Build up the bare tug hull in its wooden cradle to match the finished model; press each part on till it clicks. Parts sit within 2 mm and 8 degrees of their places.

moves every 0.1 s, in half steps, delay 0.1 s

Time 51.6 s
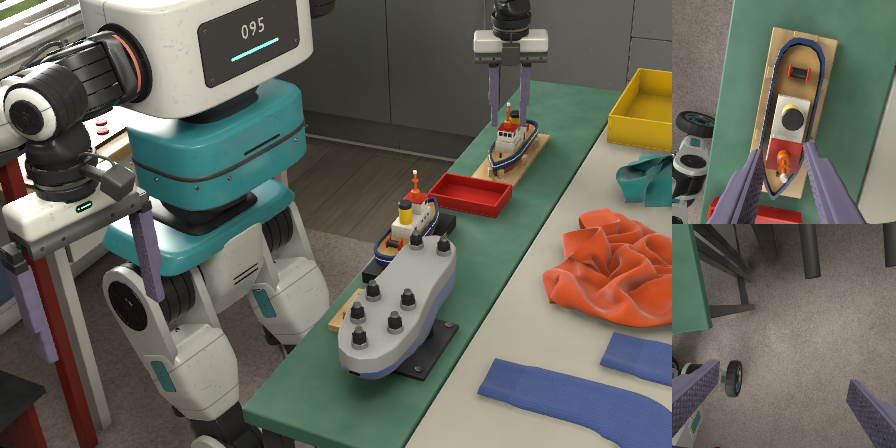C531 R422648454500600500429500429128e357608480 L566684644500600500599500485040e520609703

L490422495e499506502
L468410478e502508499
L433428453e510504493
L410448438e521502487
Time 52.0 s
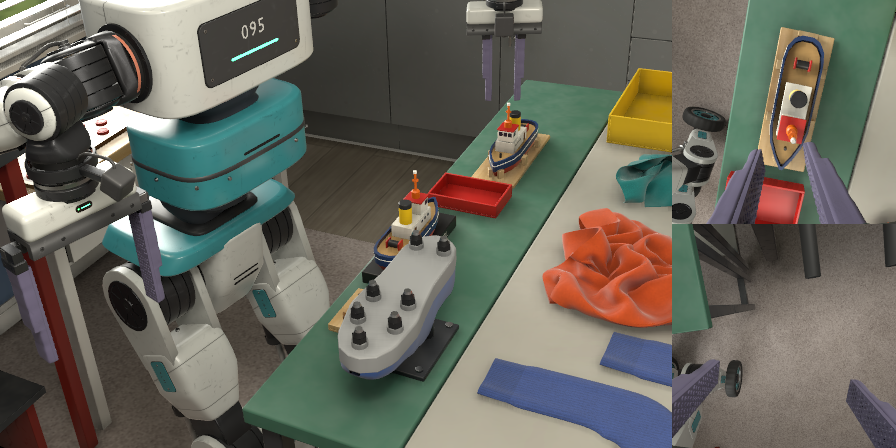C531 R422648454500600500429500429128e357608480 L558667638501600500599499485040e520610703

L402458434
L416468444
L442478461
L466488479
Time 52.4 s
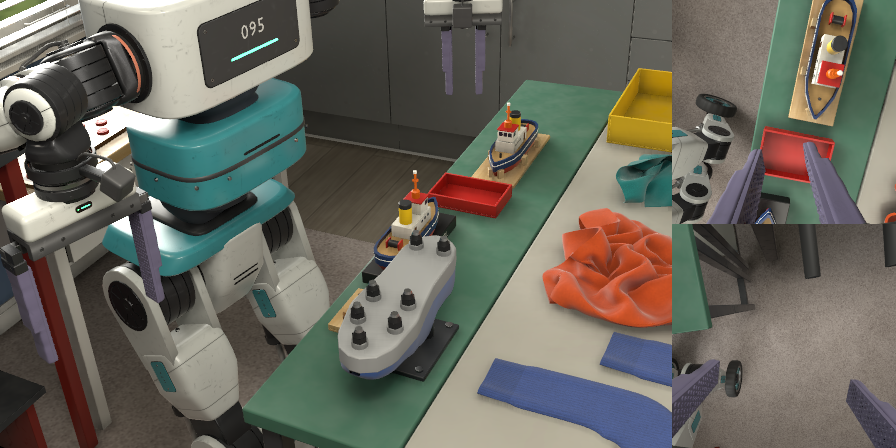C531 R422648454500600500429500429128e357608480 L541659626501600500599499485040e526609698

L485496492
hold
hold
hold
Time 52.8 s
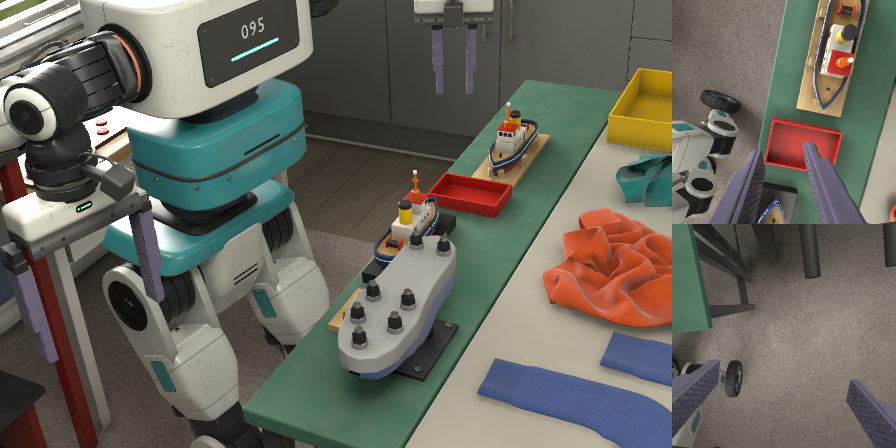C531 R422648454500600500429500429128e357608480 L539659625501600500599499485040e527609698

hold
L501502498
hold
hold
hold
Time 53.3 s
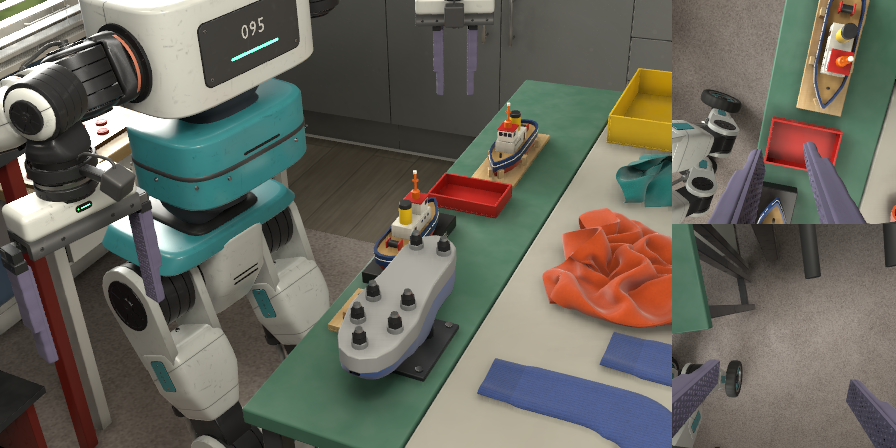C531 R422648454500600500429500429128e357608480 L539659625500600500599500485040e527609697

hold
hold
hold
hold
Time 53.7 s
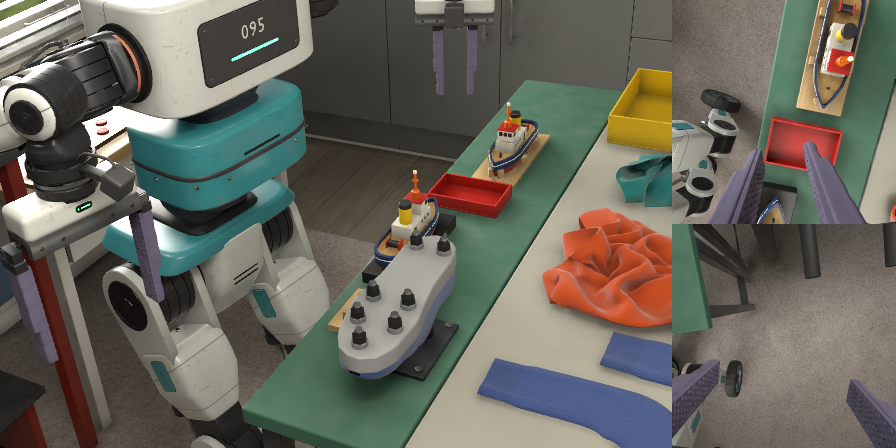C531 R422648454500600500429500429128e357608480 L539659625500600500599500485040e527609697

hold
hold
hold
hold
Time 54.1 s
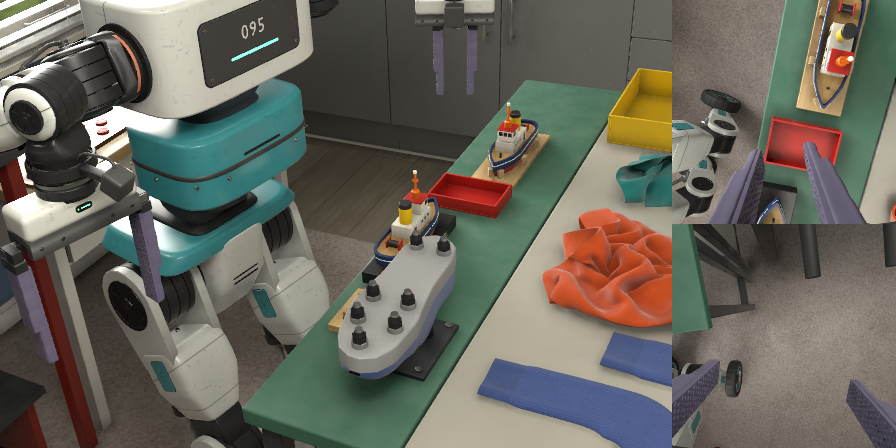C531 R422648454500600500429500429128e357608480 L539659625500600500599500485040e527609697

done
